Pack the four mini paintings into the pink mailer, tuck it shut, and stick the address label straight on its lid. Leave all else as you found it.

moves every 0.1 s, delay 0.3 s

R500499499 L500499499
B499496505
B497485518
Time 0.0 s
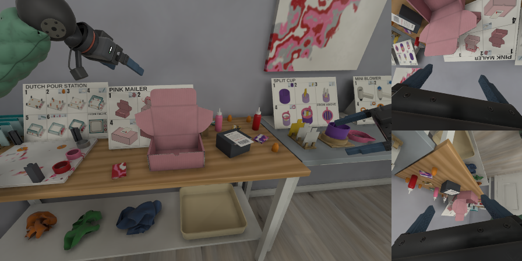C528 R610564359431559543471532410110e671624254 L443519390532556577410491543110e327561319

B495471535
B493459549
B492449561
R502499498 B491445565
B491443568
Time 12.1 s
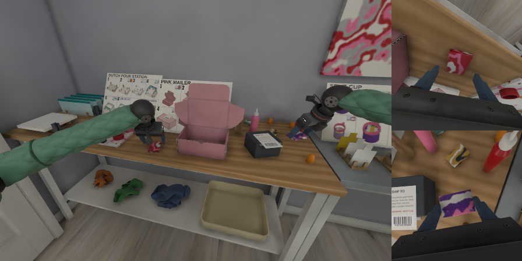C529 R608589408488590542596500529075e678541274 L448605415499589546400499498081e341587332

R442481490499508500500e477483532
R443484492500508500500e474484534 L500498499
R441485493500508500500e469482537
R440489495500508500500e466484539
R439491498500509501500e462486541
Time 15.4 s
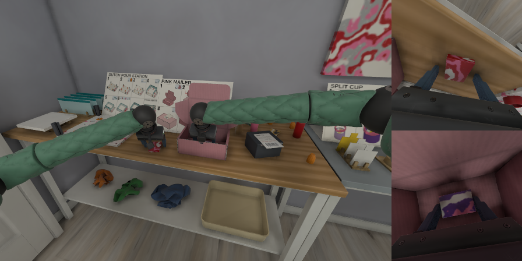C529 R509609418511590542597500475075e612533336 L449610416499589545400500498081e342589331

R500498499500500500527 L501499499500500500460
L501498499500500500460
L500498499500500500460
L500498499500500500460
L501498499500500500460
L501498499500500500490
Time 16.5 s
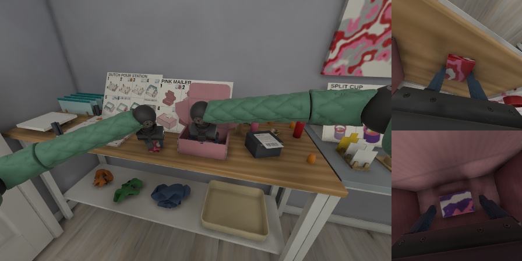C529 R509607417511590542597500475102e613532335 L449610416499589546400500498050e342589331

R515443489498488501500e519482485 L528454499500505500500
R519443490498487501500e521484483 L540452501499506501500
R524445491498487500500e521487483 L548457502499506501500
R529448493498487500500e523490482 L554467503500507500500
R533452496499487500500e525494481 L558478504501507500500
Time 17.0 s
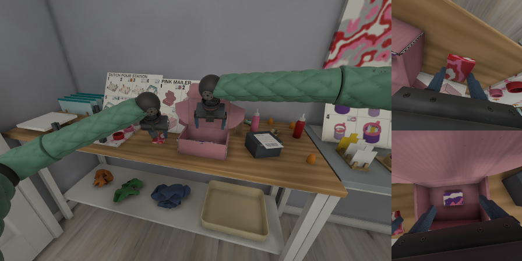C529 R515581413504591541600500491102e621521328 L457595416501589546400500503050e348586338

R539457499499487500500e526500481 L561492504501507500500
R545464503499487500500e527505481 L561506503500506500500
R550474508500486501500e528511482 L557521503500506499500
R553484512500486501500e527516484 L551533503501507499500
R555495515500487500500e524521488 L540538502501506499500
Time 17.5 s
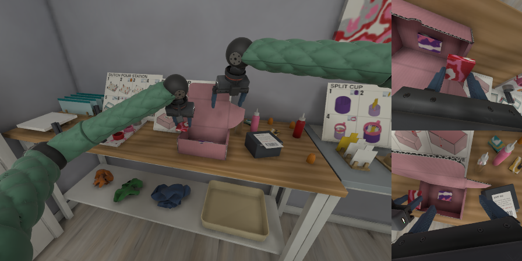C529 R532556411494592539599500516102e635514316 L487584418506589545401499515050e372584357

R553503518501487500500e520526492 L525534501501504500500
R550511519501487501500e518527493 L513528499
R550516521501488501500 L508522499
R549520522502487501500 L504514499
R546524522502487501500 L501506499
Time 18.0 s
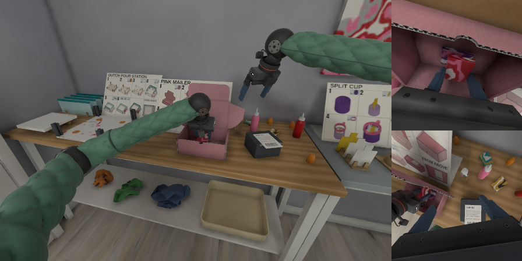C529 R559552419483592536592501540102e649521306 L507601420510589544403499524050e387593363

R543527523502487501500e504527503
R542530524502487500500e501527505
R540531523503488500500e498531510
R539534524503488501500e496532511
R536535523502490501500e492527513
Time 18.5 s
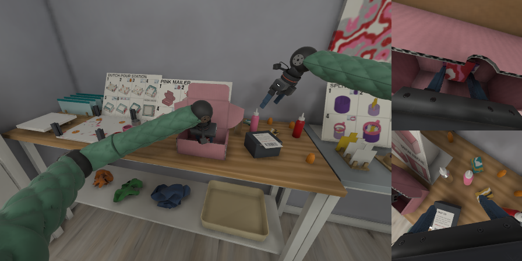C529 R584565432473590533579502561102e657535303 L509607420511589544403500524050e388596363

R533538523502494500500
R526536520501497500500
R517530514
R508519507
R502508502
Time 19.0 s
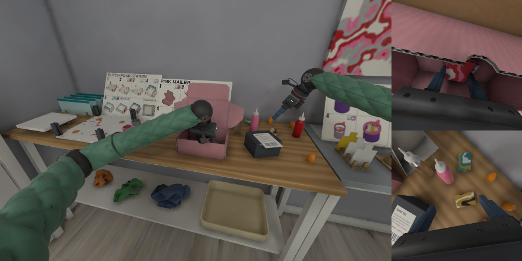C529 R604585445466589530567500574102e657548306 L509607420511589544403500524050e388596363

hold
R499497499
hold
hold
hold
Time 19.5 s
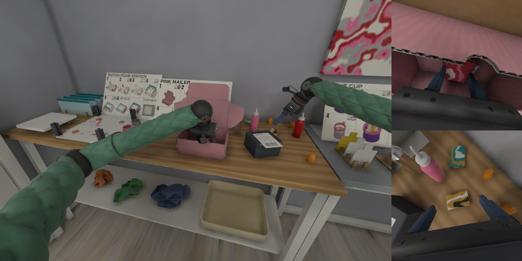C529 R607592448466589530567500575102e655553308 L509607420511589544403500524050e388596363

R498498500 L498499500
hold
R498498499
hold
L499499499500500500500
L499499499500500500519
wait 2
L500499500
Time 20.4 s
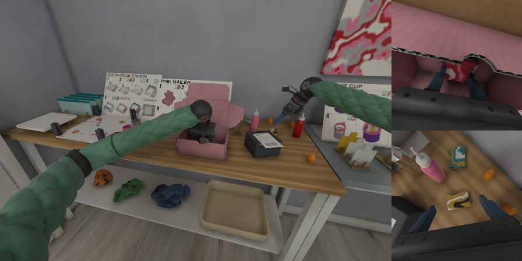C529 R607592448466589530567500574102e655553308 L508607420511589544403500524050e387596362

R499500499 L500497499
R497507500 L498489498500499499500
R495516502e491509508 L496479496498497497500
R493522503500501499500 L492469493494490492500e499495501
R493523503 L487464489490483488500
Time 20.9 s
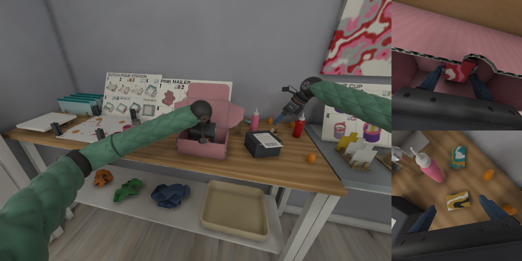C529 R607592448466589530567500574102e655553308 L508607420511589544403500524069e387596362

R494520502 L483461488488479486500
R496520501 L481464488486478486500e490493498
R497516502 L479462492485477486500e485483498
R497514502 L476463495485477487500e481475497
R498508501 L475464497485477488500e483473497
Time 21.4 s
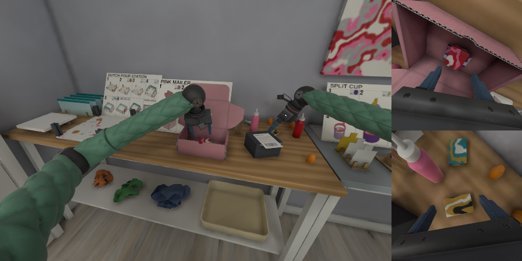C529 R604604450467589531567500574102e654557310 L503592416516592536401517501069e385593362

L475464500484477489500e487482497
R500498499 L475466504483477490500e491483498
L474467509482476491500e490477498
L475470514483477493500e493480499
L476471518482477493500e500485502
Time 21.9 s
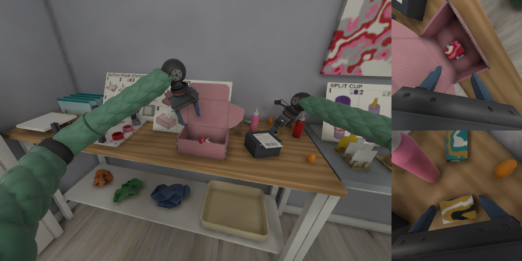C529 R603610451467589531567500574102e653560311 L491573414527594519417533454069e375581360

L477475522481478494500e500481502
L478478526481478495500e502480503
L480483532482478497500
L485490535484481498500
L490498534490488499500
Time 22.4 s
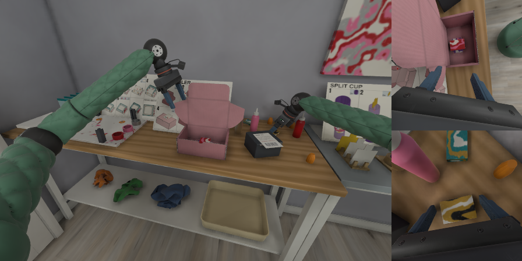C529 R603610451467589531567500574102e653560311 L478558422536593500450520415069e370570358

L496505527
L499505514
hold
hold
hold
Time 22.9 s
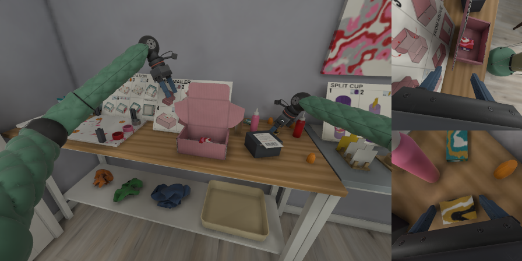C529 R603610451467589531567500574102e653560310 L470555440541590489476499403069e375565361

hold
hold
R501499498 L502499499
R502499498 L503498499
hold
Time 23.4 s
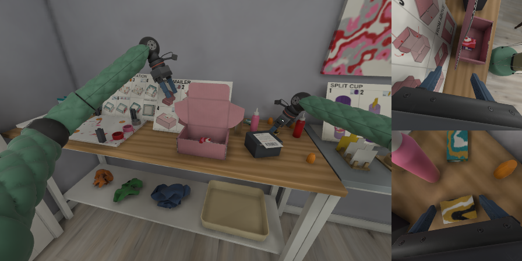C529 R603610451467589531567500574102e653560310 L470555441541591490476500403069e375565362

L501498498
hold
hold
R500498499501500500460
R500498499501500500460
R501498499500500500460
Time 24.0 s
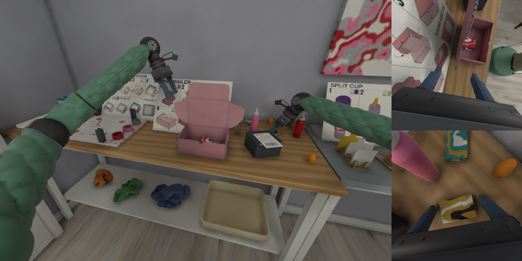C529 R603610451467589531567500574102e653560310 L471555441541591490476500403069e376565362

R501498499500500500460
R500499499500500500460
R500499498500500500490
R501491496500500500490
R501478492500501500490
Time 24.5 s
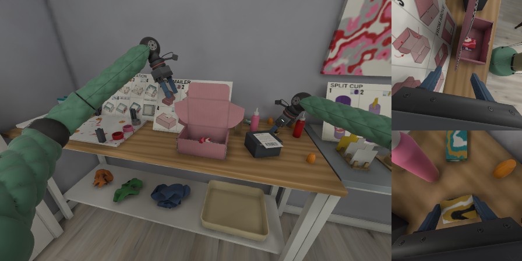C529 R603610451467589531567499574075e653560310 L471555441541591490476500403069e376565362

R498464484500504500500
R491455475498509500500e508479490
R483451467498513499500
R476454463497515499500
R469462462497516499500
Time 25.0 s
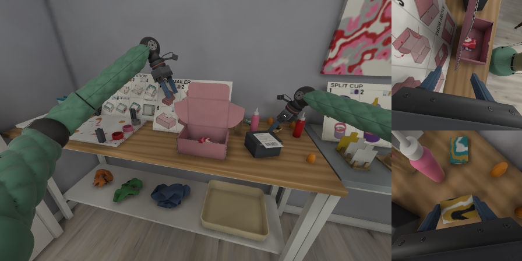C529 R603600446468589532571500571075e656557307 L471555441541591490476500403069e375565362

R464467462498516499500e501477495
R459473463499515499500e498477498
R455477464499515500500e494481503
R450482467499516500500e488482510
R448488471499515500500e483485516
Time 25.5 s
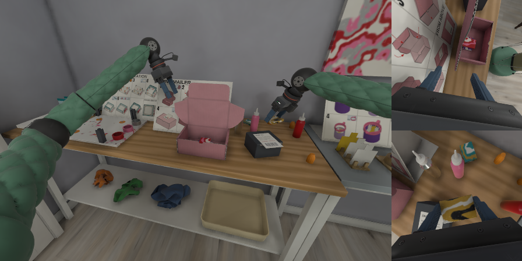C529 R587580428480591537588500548075e662542299 L471555441541591490476500403069e376565362

R444493475499515500500e477485522
R444499481500515500500e472488527
R443505487501516500500e466490532
R442509493501516500500e460494537
R442513499501515500500e456499539
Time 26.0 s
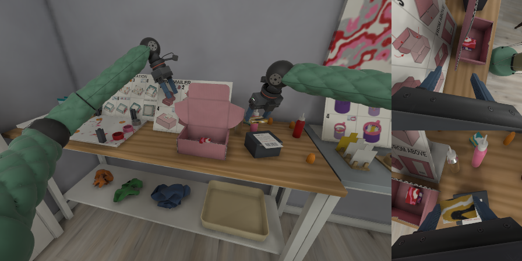C529 R560573413492591540598500521075e657530302 L471556441541591490476500403069e376565362

R444518505502515500500e451502540
R448523510503515500500e449506539
R448527514503515501500e446511539
R457528515503513501500e450515534
R466529513502508500500e460520527
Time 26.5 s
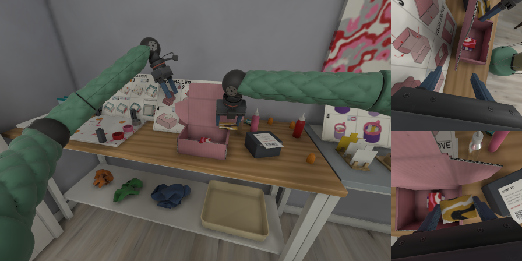C529 R529581412504590543600499492075e637525319 L471555441541591490476500403069e376565362

R478527509502504500500e472520519
R488522504501501501500e484519512
R495518501e491517508
R498517500e492515507
R498513500
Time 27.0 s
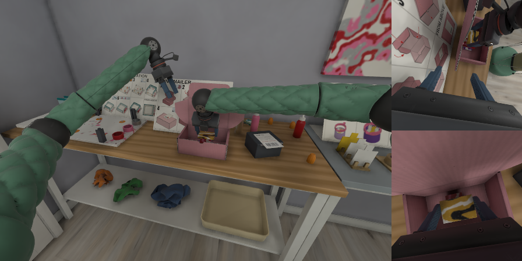C529 R511597419512589545597500475075e615530333 L471556441541591490476500403069e377565362

R499505499
hold
hold
hold
hold
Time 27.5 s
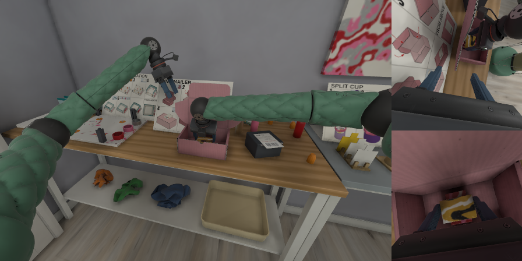C529 R509604419511589545597501476075e613534335 L471556441541591490476500403069e377565362

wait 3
R500497499500500500519
hold
R501498499
hold
R502492498
R503479497
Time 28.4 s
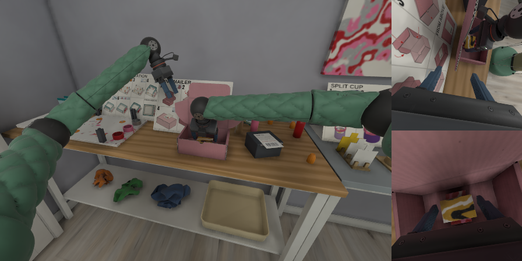C529 R509603419511589544597500476094e613534335 L471555441541591490476500403069e377565362

R507464494500498500500
R514453490499495499500e512482490
R524450486497492499500e521480484
R530450485497490499500e527485481
R537453485497490500500e531488478
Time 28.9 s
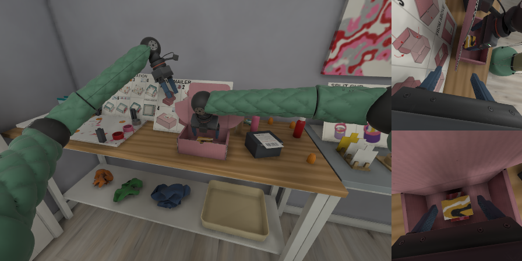C529 R511596418510589545597500477094e616531333 L471556441541591490476500403069e377565362

R540456486497490500500
R543459490497490499500
R544462493497490499500
R548464498498490499500e527499478
R549468504498490500500e523499480
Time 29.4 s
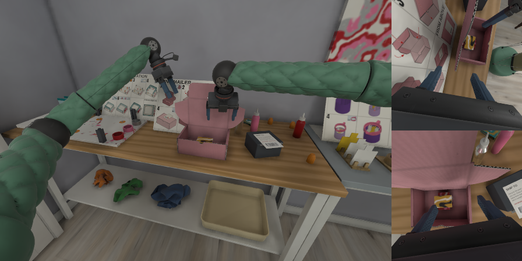C529 R527571412504591542600499494094e632520321 L471555441541591490476500403069e376565362

R551473513498489500500
R550480522498489500500
R546490530498490500500
R541499537498490499500e497515509
R536507543499490499500e490516515
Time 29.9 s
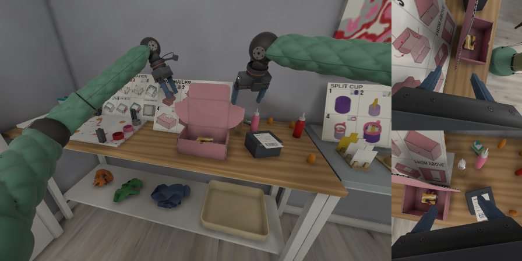C529 R552553413497593538599498514094e647518308 L471555441541591490476500403069e376565362

R530513545500490500500e485519521
R525520547500490500500e479524527
R520524547500490500500e474524530
R515528547500489500500e468525533
R512530547500490500500e463526534
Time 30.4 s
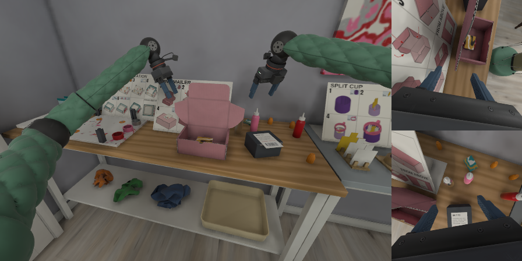C529 R572554434490594533594498533094e646525311 L471556441541591490476500403069e376565362

R509532546501490500500e459528535
R506534545501490500500e452529537
R504537544501492500500e445528537
R502539542501495500500e437526538
R501536535
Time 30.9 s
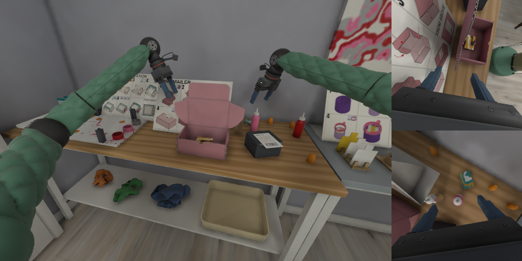C529 R581570460483594529586500551094e632536324 L471556441541591490476500403069e376565362

R499529523
R500519513
hold
hold
R500498497500500500500
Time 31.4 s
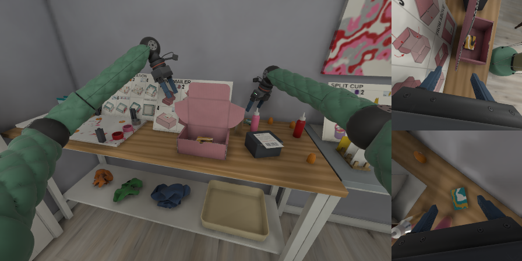C529 R582589480480594527581500558094e610546338 L471556441541591490476500403069e376565361

R499499498
hold
hold
R499508499501500500487
R497517500
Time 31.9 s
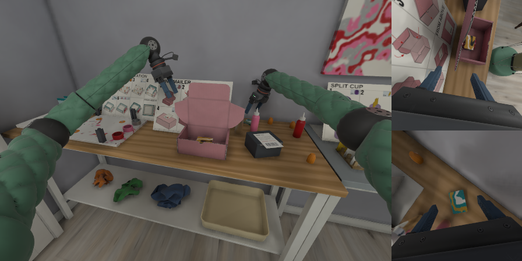C529 R582592482480594528581500558094e607548339 L471555441541591490476500403069e376565362

R496524501
R496524502
R497523501
R498519500
R499517499
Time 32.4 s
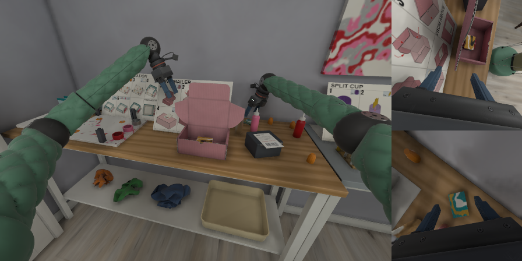C529 R581598483480594528581500558081e606552340 L471555441541591490476500403069e376565362

R499514499
R500508498
hold
hold
hold
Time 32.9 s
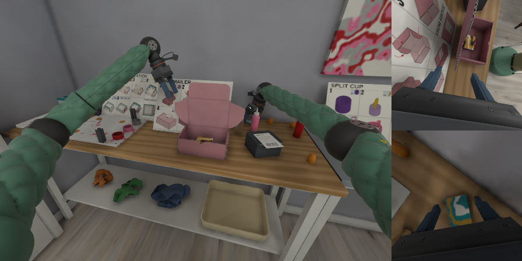C529 R579609484480594528581500558081e603558341 L471555441541591490476500403069e376565362

R500498497500500500460
R500498497500500500460
R500498497500500500460
R501498497500500500460
R500498497500500500490
R500498497500501500490
